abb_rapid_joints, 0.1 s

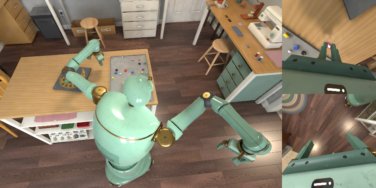R joints 129 13 62 108 15 132 3, 258 -565 193, 0 0 -100, 0 100 0, 110. L joints 97 93 -66 98 136 -125 30, 435 557 63, 2 0 -100, 33 94 1, 15. Torso joints 147. Base. Camera -139 -261 1009, 45 30 -84, 56 -83 0
T_ROB_R: MoveAbsJ [128.7,12.7,62.2,108.3,15.3,131.7,2.7], vmax, fine, tool0;
T_ROB_R: g_MoveTo 110.0;
T_ROB_L: MoveAbsJ [96.7,93.1,-66.1,98.3,136.2,-125.1,30.2], vmax, fine, tool0;
T_ROB_L: g_MoveTo 14.8;
Set_torso [147.1];
Set_base [0.0,0.0,0.0];

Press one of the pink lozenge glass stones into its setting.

T_ROB_L: MoveAbsJ [95.7,102.0,-67.3,100.8,136.2,-121.4,24.2], vmax, fine, tool0;
T_ROB_L: g_MoveTo 7.9;
Set_base [0.1,-0.1,0.0];
